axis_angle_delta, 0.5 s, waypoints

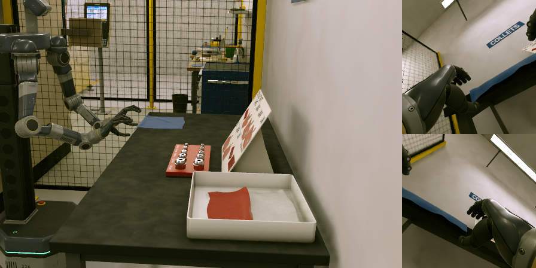R 547 -125 -4, 98 7 -18, 18 1 98, 62, tips 15 8 124, 21 85 126, 4 85 125, -12 86 122, -27 88 109. L 552 90 -5, 98 -10 -18, -18 2 -98, 62, tips 15 -8 124, 21 -85 125, 4 -85 125, -12 -86 122, -27 -88 109. Base. Camera 963 -2192 554, -2 96 -27, 100 3 2

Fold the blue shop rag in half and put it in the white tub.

right position: 3.6 0.2 0.2; rotation: -0.77 -0.63 0.00 0.5; thumb: 0.0 0.0 0.0; index: 0.0 -0.1 0.0; middle: 0.0 0.0 0.0; ring: 0.0 0.1 0.0; little: 0.0 0.1 0.1
left position: 3.8 0.0 -0.4; rotation: -0.30 -0.55 0.78 0.2; thumb: 0.0 0.0 0.0; index: 0.0 0.0 0.0; middle: 0.0 0.0 0.0; ring: 0.0 0.0 0.0; little: 0.0 0.0 0.0
base: 0.0 0.0 0.0
